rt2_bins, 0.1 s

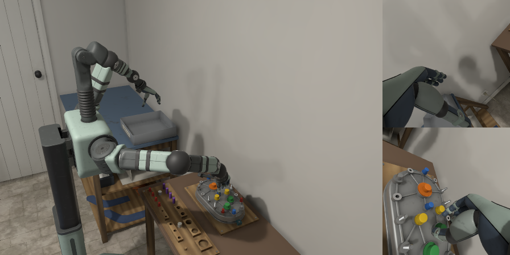R 573 -279 129, 1 1 -100, 80 60 1, 17, tips 12 19 104, 13 60 105, 5 36 62, -8 34 55. L 462 332 347, 0 0 -100, -100 0 0, 81, tips 13 10 103, 18 -89 104, 3 -89 105, -11 -90 102. Base. Camera -140 -1276 1108, 42 78 -47, 89 -46 3

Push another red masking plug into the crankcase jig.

0 111 137 126 128 127 140 202 128 128 128 128 128 128 128 128 128 128 128 128 128 128 128 128 128 128 0 128 128 128 128 128 128 128 128 128 128 128 128 128 128 128
